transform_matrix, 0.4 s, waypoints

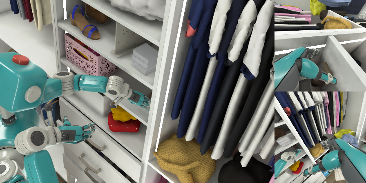R 226 -67 333, 21 89 -41, 96 -27 -10, 63, tips 10 -8 81, 14 69 82, 3 70 83, -8 70 80, -19 69 68. L 454 286 38, 36 44 -82, -82 57 -5, 63, tips 10 8 81, 14 -69 82, 3 -70 83, -8 -70 80, -19 -69 68. Camera 266 -716 1057, 12 72 -68, 99 -9 8
right matrix: 0.197 0.958 0.208 0.226 0.372 -0.269 0.888 -0.067 0.907 -0.097 -0.410 0.333; gripper: 0.063; thumb: 0.010 -0.008 0.081; index: 0.014 0.069 0.082; middle: 0.003 0.070 0.083; ring: -0.008 0.070 0.080; little: -0.019 0.069 0.068
left matrix: -0.443 -0.823 0.356 0.454 -0.696 0.566 0.442 0.286 -0.565 -0.052 -0.823 0.038; gripper: 0.063; thumb: 0.010 0.008 0.081; index: 0.014 -0.069 0.082; middle: 0.003 -0.070 0.083; ring: -0.008 -0.070 0.080; little: -0.019 -0.069 0.068

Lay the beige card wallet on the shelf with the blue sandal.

right matrix: 0.195 0.958 0.208 0.226 0.372 -0.269 0.889 -0.067 0.908 -0.096 -0.409 0.333
left matrix: -0.404 -0.824 0.397 0.510 -0.631 0.565 0.532 0.339 -0.662 -0.036 -0.748 0.016
